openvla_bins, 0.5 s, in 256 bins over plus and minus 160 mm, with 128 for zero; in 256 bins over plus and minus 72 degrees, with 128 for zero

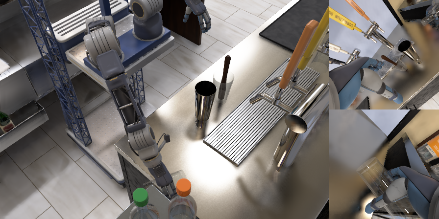R 8 268 1124, 10 61 79, 51 65 -57, 81, tips 12 -11 103, 18 89 104, 3 90 105, -11 90 102. L 118 -332 1237, 2 64 77, -72 -52 45, 81, tips 13 10 103, 18 -89 104, 3 -89 105, -11 -90 102. Camera 1059, -2 -64 -77

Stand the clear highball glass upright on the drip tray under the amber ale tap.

128 131 132 128 128 128 255 128 128 128 128 128 128 128 128 128 128 128 128 128 128 128 128 128 128 255 128 128 128 128 128 128 128 128 128 128 128 128
